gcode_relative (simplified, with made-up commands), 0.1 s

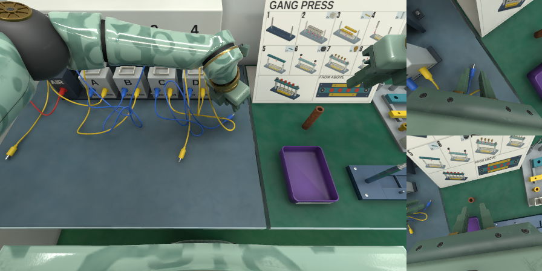R 466 -340 212, 35 0 -94, 0 -100 0, 26. L 521 -83 73, 22 -26 -94, -75 -66 1, 23. Base. Head 0 59. Camera 154 0 508, 51 0 -86, 0 -100 0

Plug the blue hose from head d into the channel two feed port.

T2 G91 G1 X-0.8 Y-0.3 Z-7.4
